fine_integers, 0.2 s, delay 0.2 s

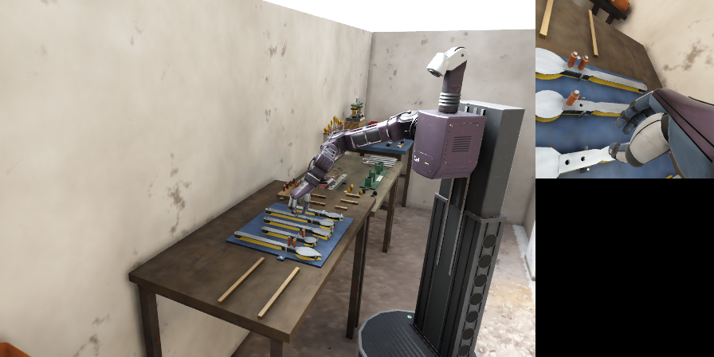R 547 -84 908, 0 0 -100, 98 19 0, 20, tips 12 23 104, 20 56 105, 6 56 105, -8 34 54, -18 34 48. Base. Camera 922 1104 1462, -19 -93 -32, -98 20 1
54676,-8400,90772,-20015,-24195,15,1950,1233,2347,10423,2020,5558,10522,551,5557,10502,-811,3406,5443,-1841,3370,4785,0,0,0

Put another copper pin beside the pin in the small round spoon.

53532,-18597,90788,-20005,-24195,58,1939,1244,2357,10424,2023,5522,10482,553,5550,10505,-820,3422,5436,-1741,3271,4963,5,-2,1
